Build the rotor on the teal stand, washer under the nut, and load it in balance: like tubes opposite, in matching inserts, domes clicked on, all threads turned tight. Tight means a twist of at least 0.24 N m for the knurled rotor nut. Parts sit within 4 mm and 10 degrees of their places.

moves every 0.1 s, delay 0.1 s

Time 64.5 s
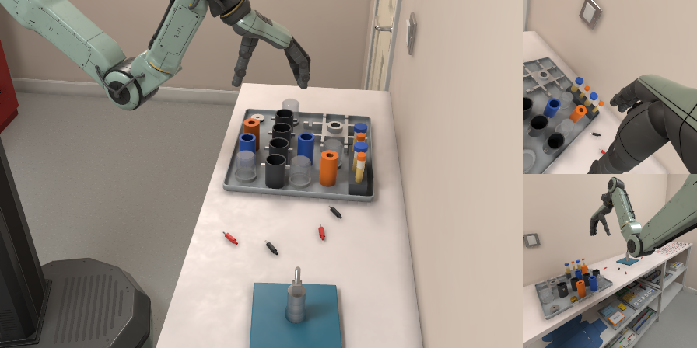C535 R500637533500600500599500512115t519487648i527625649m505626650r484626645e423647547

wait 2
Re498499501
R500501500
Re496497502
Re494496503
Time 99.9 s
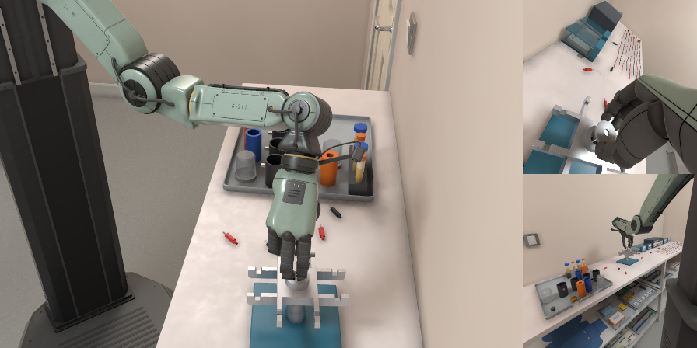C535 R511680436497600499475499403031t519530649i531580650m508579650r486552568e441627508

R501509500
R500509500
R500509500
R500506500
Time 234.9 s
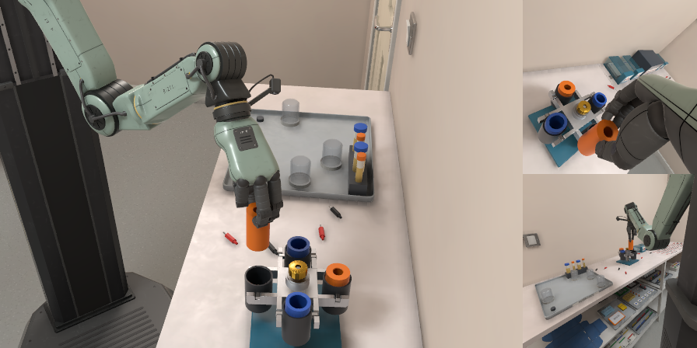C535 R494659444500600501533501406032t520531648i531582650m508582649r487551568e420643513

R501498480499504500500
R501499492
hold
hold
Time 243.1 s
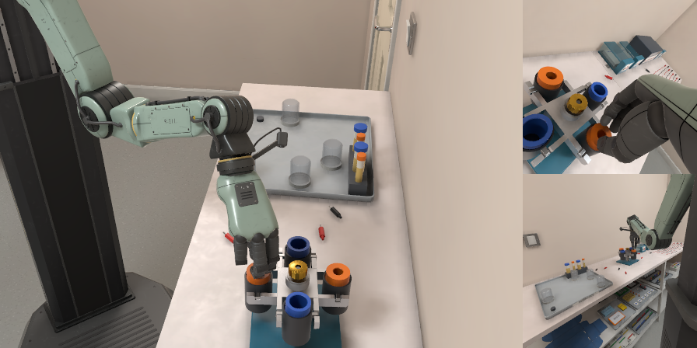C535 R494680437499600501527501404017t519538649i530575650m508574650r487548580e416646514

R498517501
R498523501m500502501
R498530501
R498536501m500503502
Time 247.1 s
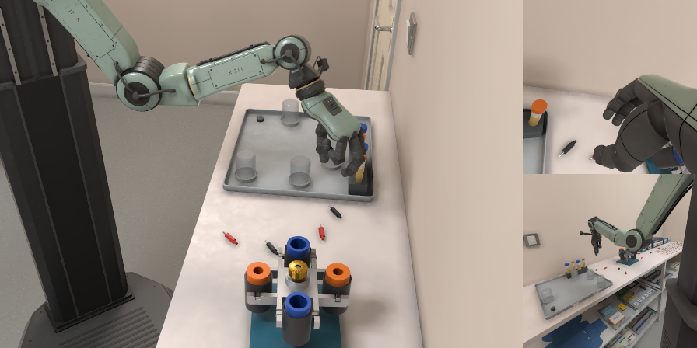C535 R540679515499600499574500433046t519524649i530589650m508589650r487548580e431642540

R526502546500491499500
R526502545500491499500
R524502543501491499500
R519502534501493500500
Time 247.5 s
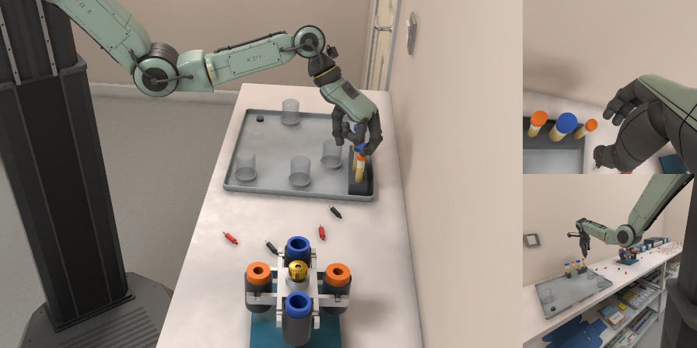C535 R553680538499600499584500446046t519524649i530589650m508589650r487548580e441635548

R513501523501495500500
R506500511
R501500503500499499500
hold
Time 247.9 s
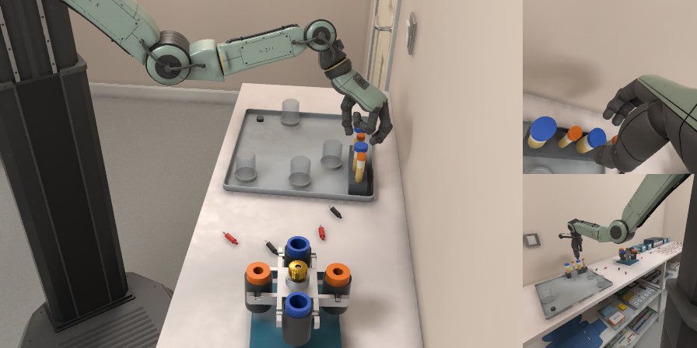C535 R558680547499600500587501451046t519524649i530589650m508589650r487548580e444633550

hold
hold
hold
R501500499
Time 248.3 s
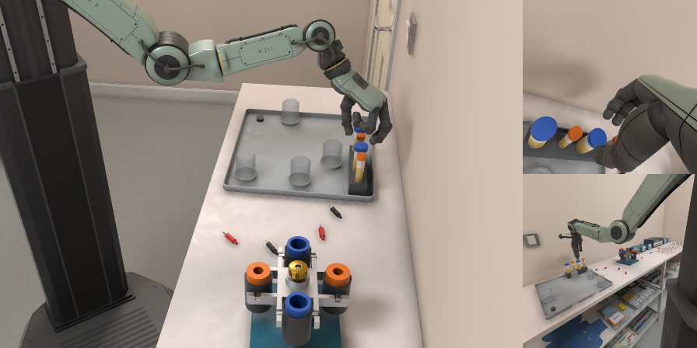C535 R558680547500600499587500451046t519524649i530589650m508589650r487548580e444633550

hold
hold
hold
R500508500
R499516500501500500500
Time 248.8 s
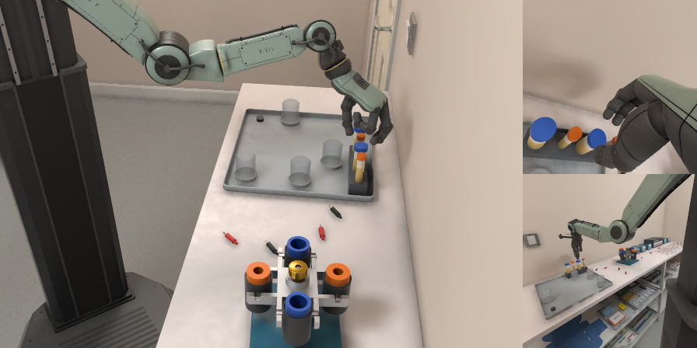C535 R558680546500600500587500451046t519524649i530589650m508589650r487548580e444633550

R499520500
R500518500
R500511500
hold
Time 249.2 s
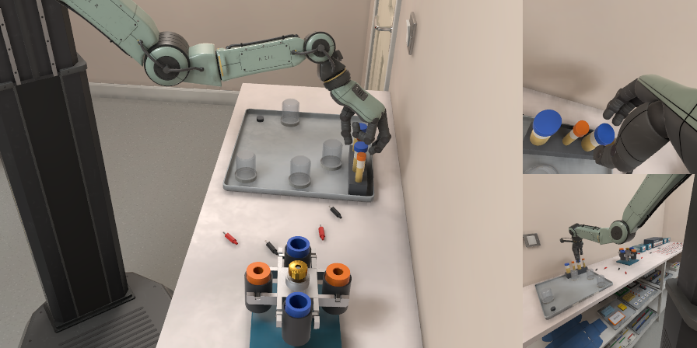C535 R558689546500600500587501451046t519524649i530589650m508589650r487548580e444633550

hold
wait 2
Rt500503500i500499500m500499500
Rt500506500i500496500m500496500
hold
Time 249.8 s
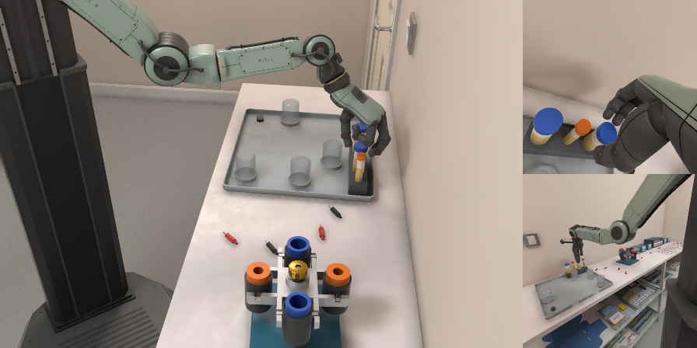C535 R558689546500600500587500451044t520525649i530588650m508588650r487548580e444633550

Rt500504500i500496500m500496500
Rt500504500i500496500m500496500
Ri500496500m500496500
Rt500504500i500496500m500496500
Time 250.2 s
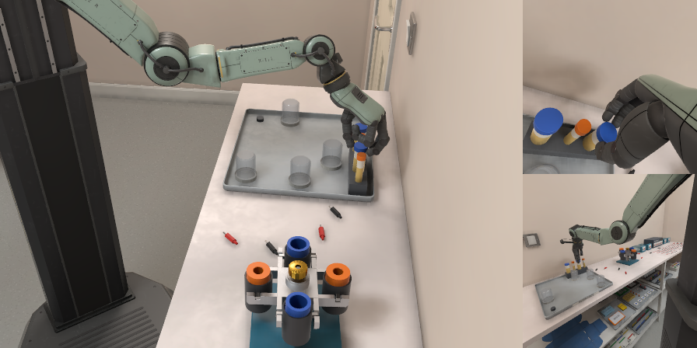C535 R558689547500600500587500451034t520531649i530583650m508584650r487548580e444633550

Rt500504500i500496500m500496500
Rt500499500i500496500m500495500
Rt500504499i500499500m500499500
Rt501510497i500498499m500498498r500500497
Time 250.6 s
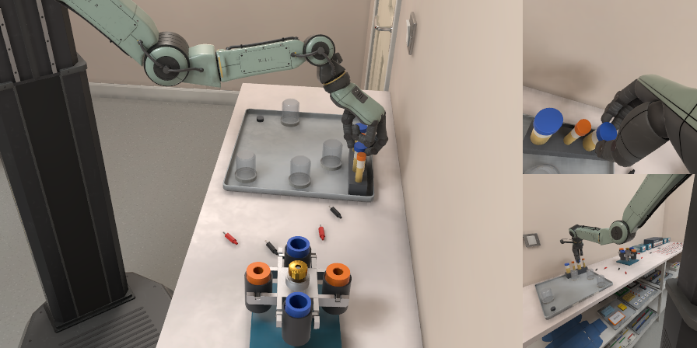C535 R558689547500600500587500451029t520531649i531579650m508579650r487548580e444633550

Rt501515496i499497499m500497498r500500496
R499498500t501512497m500495498
R499487500i499494498m500494498r500500497
R500474500r500500497
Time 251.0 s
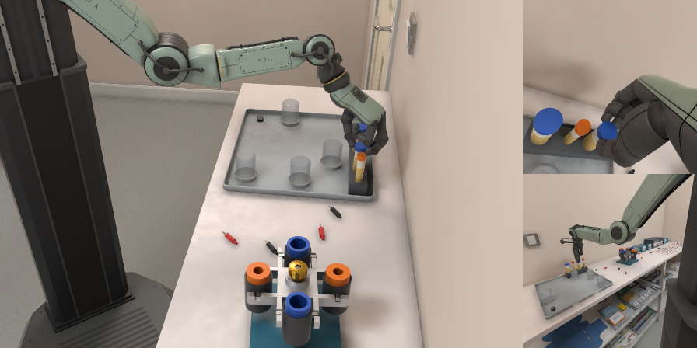C535 R558687546500600500587500451027t520534648i530580650m508580649r487549575e443634550

R500459500r500500497
R500449499r500501497
R499446496500501500500r500501497
R496447491
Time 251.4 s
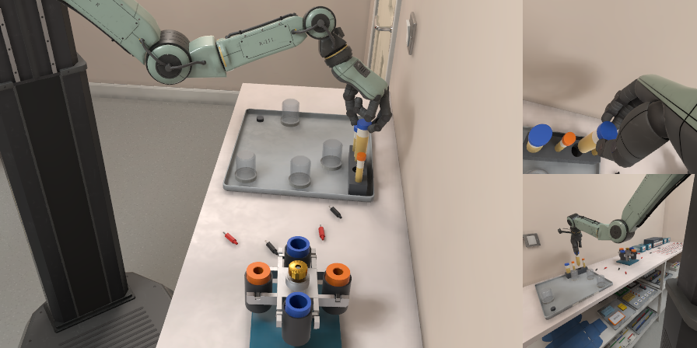C535 R558667546501600500587500451026t520534648i530580649m508580649r487549571e446631550

R492454478500503501500r500501497
R488463464500506501500
R484473454500507501500
R482481450500507501500r500502499
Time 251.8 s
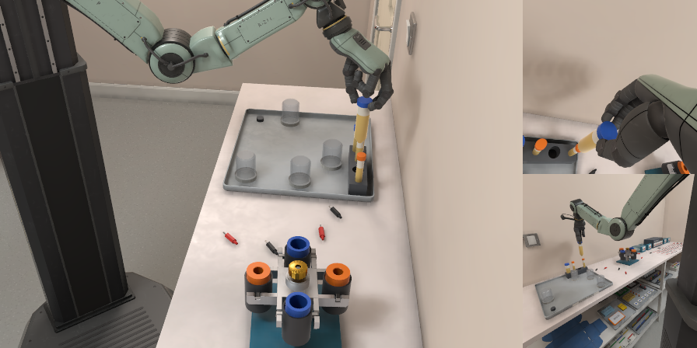C535 R553650532500600500583500445026t520534648i530580649m508580649r487550568e447630545

R482489448500508500500
R482494447500509500500
R481498447499509501500
R481499447499508501500
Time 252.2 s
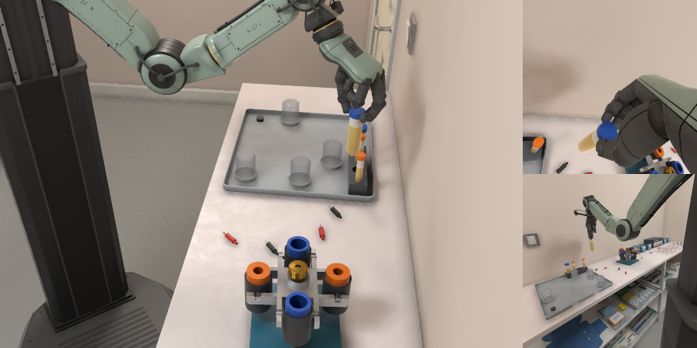C535 R544647510501600500576500435026t520534648i530580649m508580649r487552568e444632535

R481501448500508500500
R481502448500508500500
R481501448499508501500
R482501447499508501500
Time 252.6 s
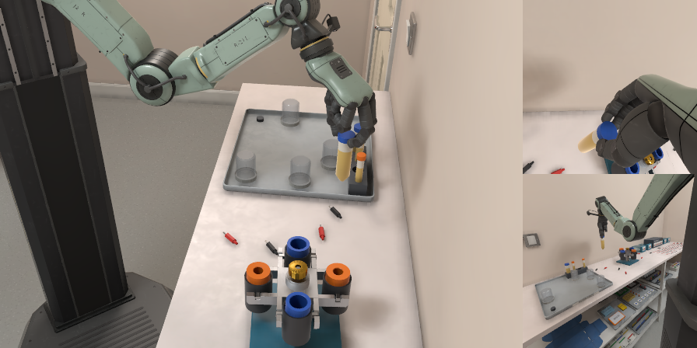C535 R536647486500600500567500426026t520534648i530580649m508580649r487552568e441634526

R482502448500508500500
R482501448500508500500
R482501448499508500500
R481501448499509500500
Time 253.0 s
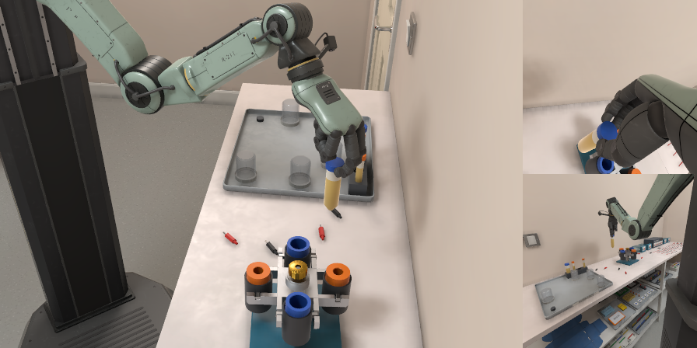C535 R528648466500600501559501419026t520534648i530580649m508580649r487552568e439633518

R481502448499509500500
R481501448499508500500
R481501448499508500500
R482501448500508500500
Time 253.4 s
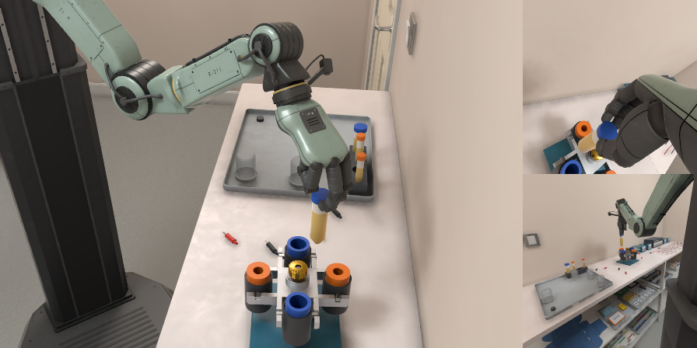C535 R520649443500600500548500412026t520534648i530580649m508580649r487552568e436631509

R482502450500508500500
R483502453499508500500
R487504464499506500500
R492505476499504499500
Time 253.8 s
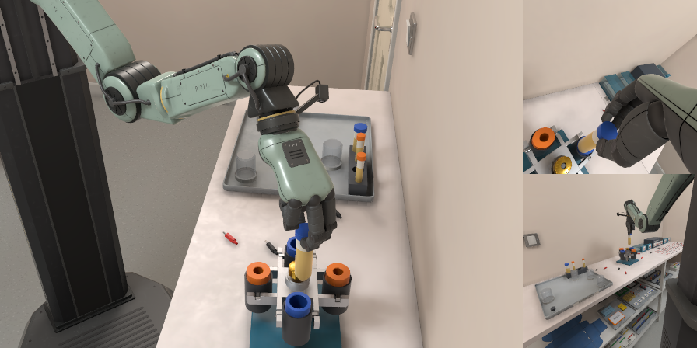C535 R512650422500600501537501407026t520534648i530580649m508580649r487552568e435627498

R496504489
R499501498499500500500
hold
hold
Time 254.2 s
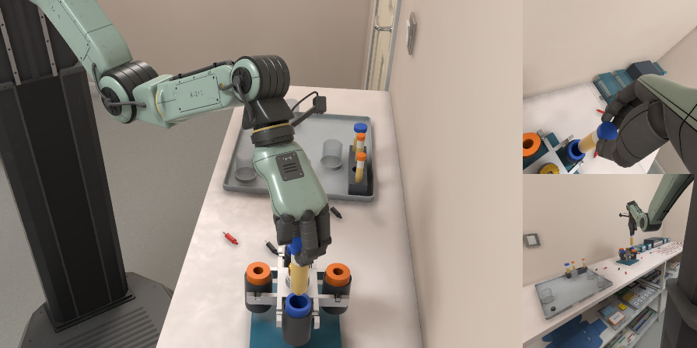C535 R510651418500600500535500406026t520534648i530580649m508580649r487552568e434626496

hold
hold
R500507501499500500500
R500515502498500501500
R500520502
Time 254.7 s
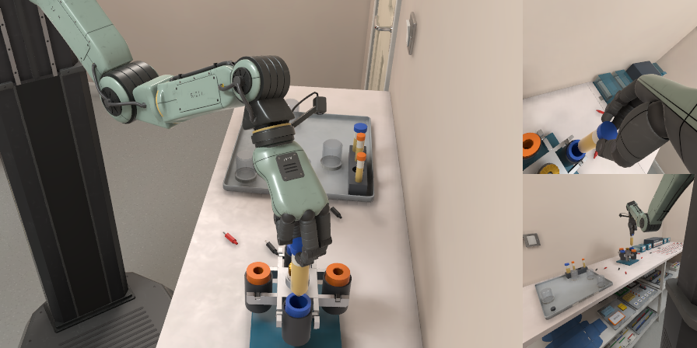C535 R510652418500600499535499406026t520534648i530580649m508580649r487552568e434626496

R501522501
R500528500
R500533500
R499531500
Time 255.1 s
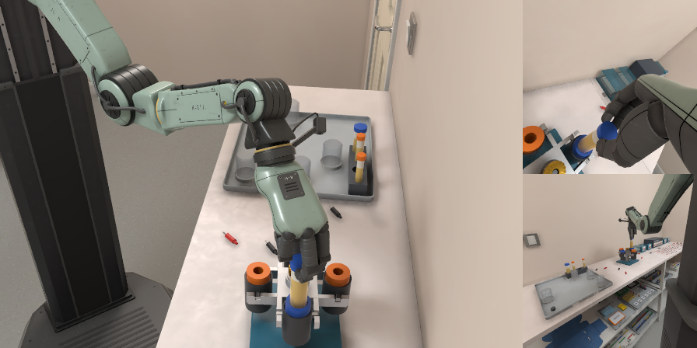C535 R511665418499600498536499407026t520534648i530580649m508580649r487552568e432630499

R500525500
R500519500
R500514500
R499507500
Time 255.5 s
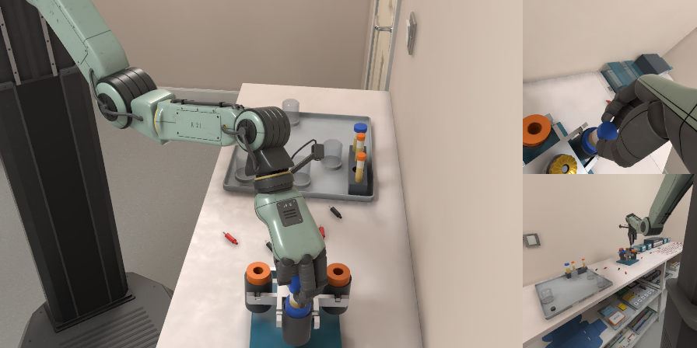C535 R511675418499600498536499407026t520534648i530580649m508580649r487552568e430631500

hold
hold
hold
Rt500508499i500496500m500495499
R500501500t500503500i500499500m500498500
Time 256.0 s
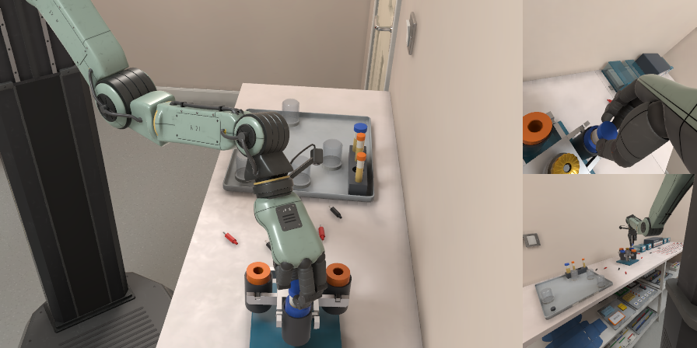C535 R511676418500600498535498407028t520533649i531580650m508580650r487552568e430631500

Rt500500499i500501500m500501500
Rt500500499
Rt500499500i500501500m500501500
Rt500499500i500501500m500501500
Rt500497500i500503500m500503500
Rt500492500i500507500m500507500r500498503
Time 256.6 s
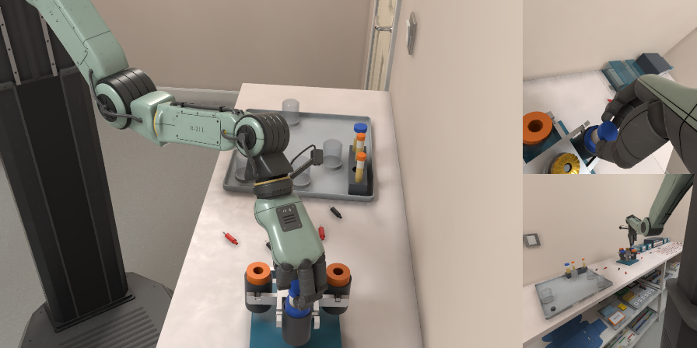C535 R511676418499600498535499407031t520532648i531581650m508582650r487552568e430632500

Rm500506500r500497507
Rr500497508
Rr500499507
Rr500499505
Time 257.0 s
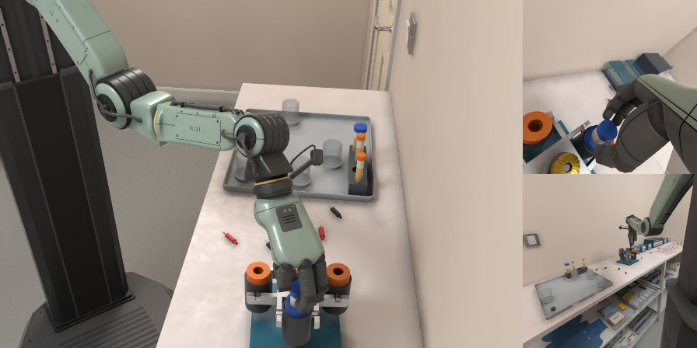C535 R510676418499600498535499407045t520525648i531588650m508588650r487549575e430631500

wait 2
Rr500500501
hold
R500497500
R501487502
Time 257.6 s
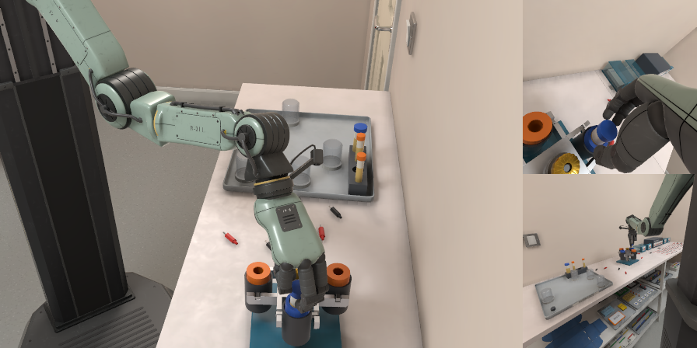C535 R510676418499600498535499407045t520524648i531588650m508589650r487548580e430631500

R502477506500499500500
R506473519500497500500
R510476533501495500500
R514486544501493500500
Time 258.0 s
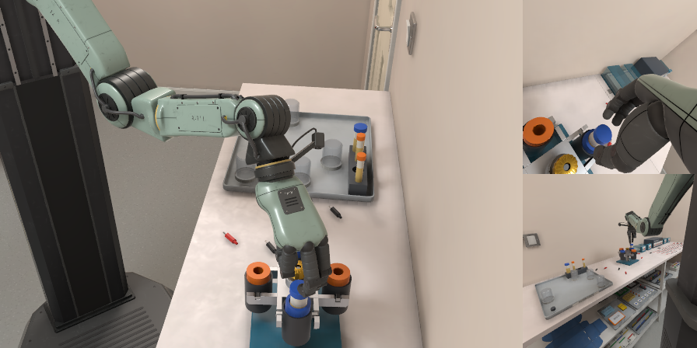C535 R512668422500600498537498407045t520524648i531588650m508589650r487548580e431632501

R516497550500491501500
R517505553500491501500
R517506552501492500500
R517506552501492500500
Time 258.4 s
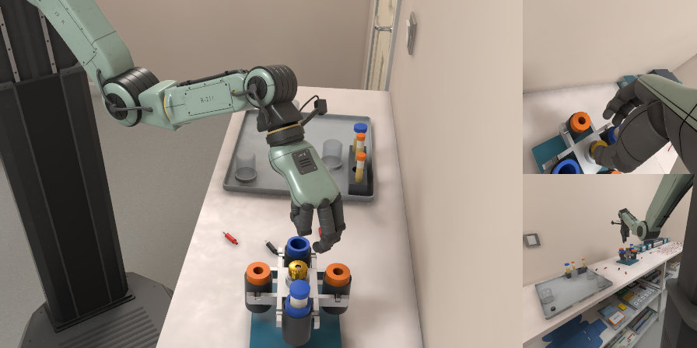C535 R520665445500600498550498413045t520524648i531588650m508589650r487548580e431637513

R516506552501491500500
R517506552501491500500
R517507552501491500500
R517506551501491500500
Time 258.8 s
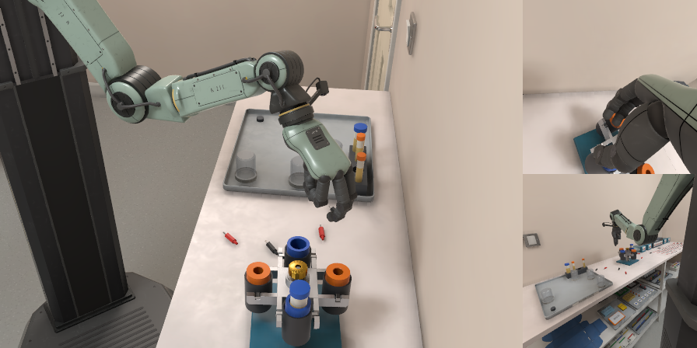C535 R528668468500600498560499420045t520524648i531588650m508589650r487548580e431640523

R516506551501491500500
R516506551501492500500
R517506552501492500500
R517506552501491500500
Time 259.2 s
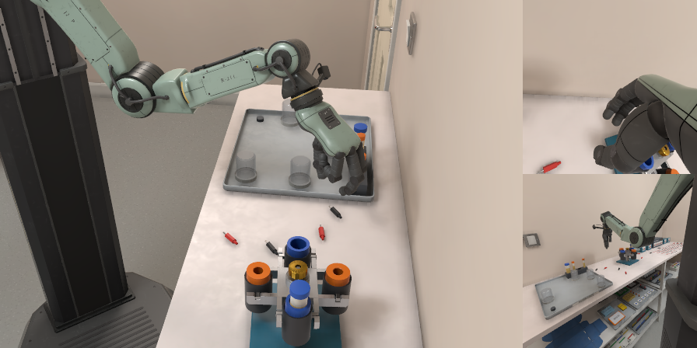C535 R535671491500600499570499429045t520524648i531588650m508589650r487548580e432641531

R517506551500491500500
R516506551500492500500
R516506552501492500500
R517506552501491499500
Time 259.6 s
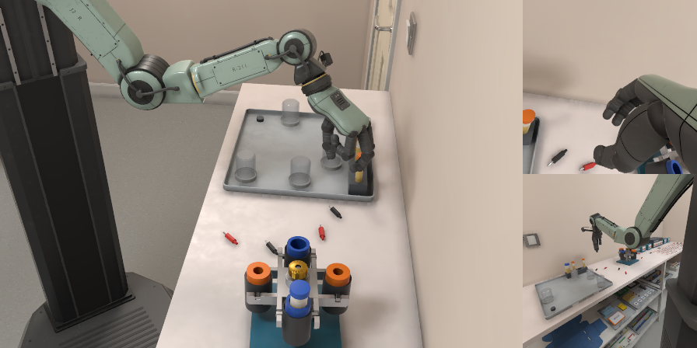C535 R542673511500600499578499437045t520524648i531588650m508589650r487548580e434641537

R517506552501491500500
R516506552501491500500
R517505551501491499500
R516506551501492499500
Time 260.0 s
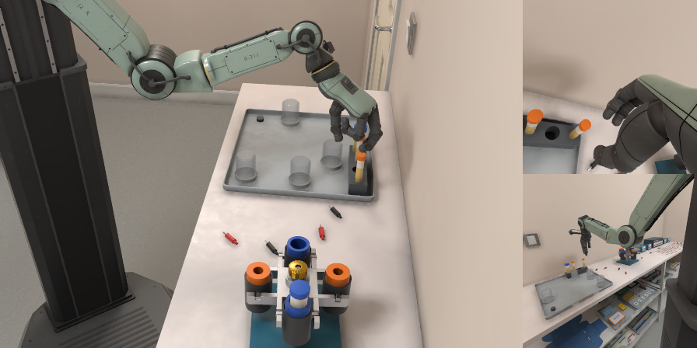C535 R551676537499600499587500450045t520524648i531588650m508589650r487548580e439637547

R516505551501492500500
R516506550500491500500
R516505548500492500500
R512504539501494499500
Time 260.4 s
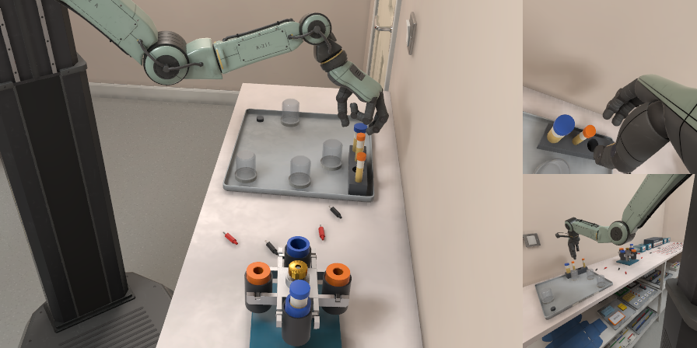C535 R558679559499600499592500462045t520524648i531588650m508589650r487548580e445631555

R508502527501495499500
R504502513
hold
hold
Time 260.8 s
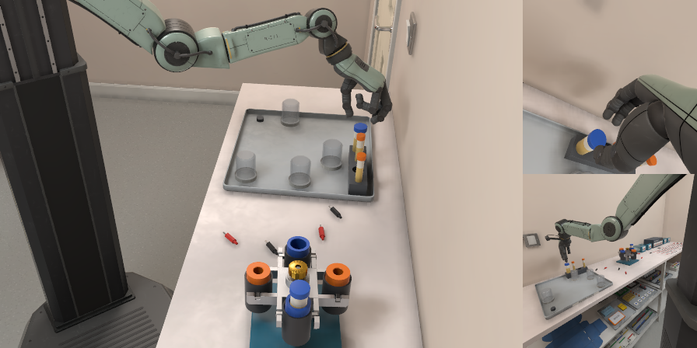C535 R562680570500600499594500467045t520524648i531588650m508589650r487548580e448629558

hold
hold
R499508499
R498516499
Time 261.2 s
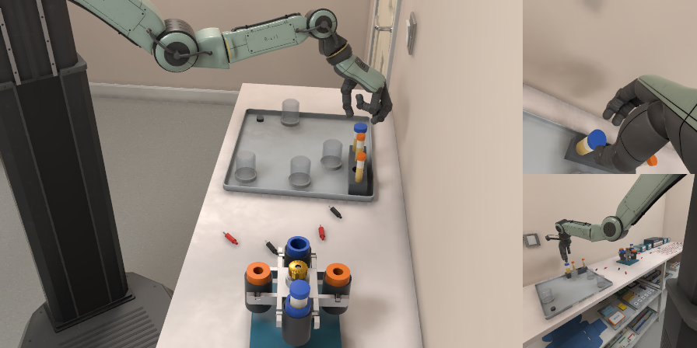C535 R562680569500600500594500467045t520524648i531588650m508589650r487548580e447629558

R498520499
R500518500
R500511500
hold
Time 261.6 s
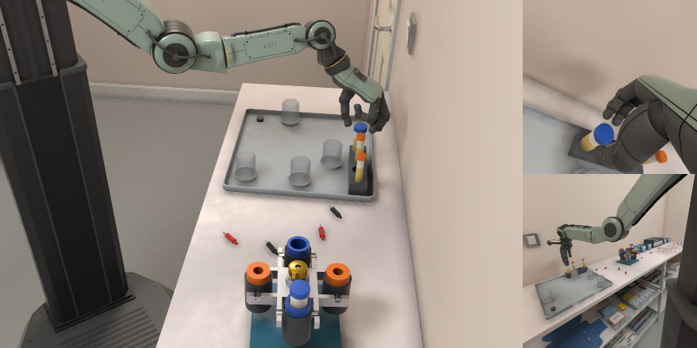C535 R561688569500600500594500467045t520524648i531588650m508589650r487548580e447629558

hold
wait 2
Ri500499500m500499500
Rt500504500i500496500m500495500
hold
